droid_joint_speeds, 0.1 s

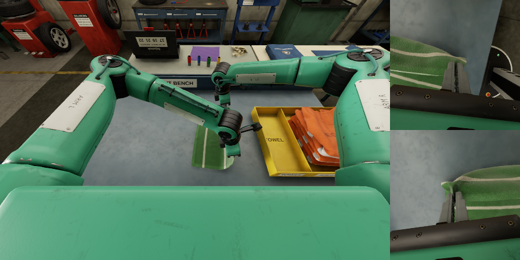R joints 94 27 -110 91 -93 85 -26, 618 -163 976, 0 -25 -97, -100 0 0, 4. L joints 89 1 -104 112 76 -61 24, 365 -166 976, 0 -30 -95, -100 0 -1, 3. Torso joints 717. Base. Head 0 56. Camera 128 -1 1496, 56 0 -83, 0 -100 0

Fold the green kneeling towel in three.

[0.06, 0.12, -0.19, 0.03, 0.02, -0.17, -0.09, 1.00, -0.08, -0.21, -0.02, -0.26, 0.00, 0.02, -0.04, 1.00, -0.046, 0.000, 0.000, 0.00, 0.00, 0.00]
